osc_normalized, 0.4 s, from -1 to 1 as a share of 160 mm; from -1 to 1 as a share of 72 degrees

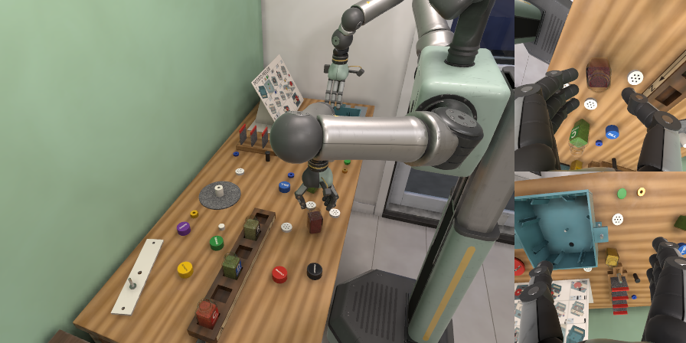R 400 -335 269, 1 0 -100, 0 100 0, 126, tips 0 -75 145, 23 74 147, 0 74 147, -23 74 147. L 359 164 129, -1 0 -100, 89 46 -1, 57, tips 0 38 145, 23 -36 146, 0 -37 147, -23 -36 146. Base. Camera 212 949 859, 32 -73 -60, -93 -36 -5

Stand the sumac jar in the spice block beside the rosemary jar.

[0.000, 0.000, 0.000, 0.000, 0.000, 0.000, -1.00, 0.000, 0.000, 0.000, 0.000, 0.000, 0.000, 0.000, 0.000, 0.000, 0.000, 0.000, 0.000, -0.001, -0.022, -0.256, 0.001, 0.002, 0.033, 0.08, 0.000, 0.000, 0.000, 0.000, 0.000, 0.000, 0.000, 0.000, 0.000, 0.000, 0.000, 0.000, 0.000, 0.000, 0.000]
